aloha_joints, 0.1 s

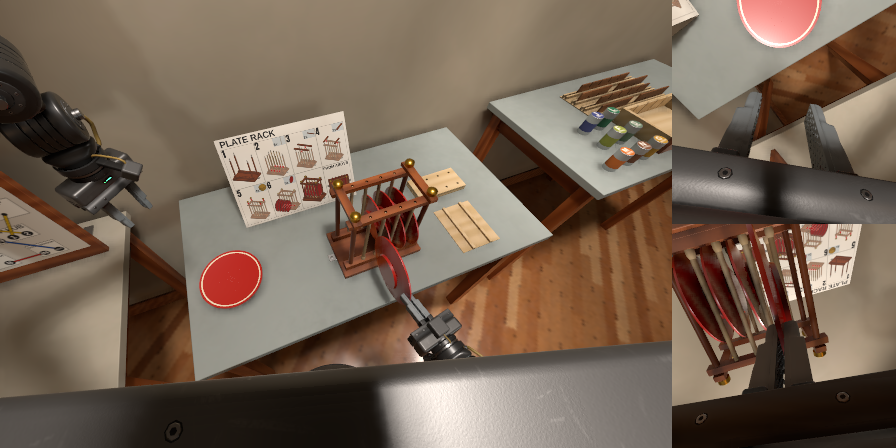R joints -25 38 -46 110 31 14 18, 328 -197 923, 90 44 -8, -44 90 2, 4. L joints 118 50 -127 111 -69 11 -149, 481 380 1132, 0 0 -100, -89 45 -1, 40. Torso joints 896. Base. Head -4 56. Camera 120 -6 1580, 56 -4 -83, -8 -100 0
[2.062, 0.865, -2.220, 1.939, -1.211, 0.196, -2.603, 0.37, -0.438, 0.663, -0.805, 1.912, 0.543, 0.247, 0.309, 0.03, 0.896, 0.000, 0.000, 0.000, -0.075, 0.979]

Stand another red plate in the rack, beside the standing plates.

[2.062, 0.865, -2.220, 1.940, -1.211, 0.196, -2.602, 0.37, -0.348, 0.609, -0.795, 1.867, 0.502, 0.195, 0.327, 0.00, 0.896, 0.000, 0.000, 0.000, -0.073, 0.979]
